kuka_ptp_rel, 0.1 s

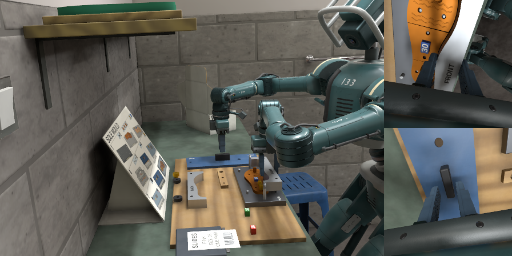R joints 78 55 -81 101 -97 91 -136, 465 -268 76, 0 0 -100, -3 100 0, 27. L joints 78 16 -85 113 -100 95 5, 338 -3 74, 0 0 -100, -100 0 0, 36. Torso joints 343. Base. Camera 600 1147 547, -1 -97 -26, -100 3 -5

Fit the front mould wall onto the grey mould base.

L: GRIP(26.1)
